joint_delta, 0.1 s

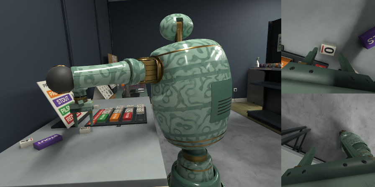R joints 70 78 -48 120 138 -131 -9, 397 -389 999, 0 0 -100, -99 -11 0, 85. L joints 98 86 -100 117 114 -96 30, 387 426 897, 0 0 -100, 51 86 0, 68. Torso joints 285. Base. Camera -443 661 1188, 78 -59 -18, -61 -79 -7

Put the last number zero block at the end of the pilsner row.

L485498493498478526494500 B500500500
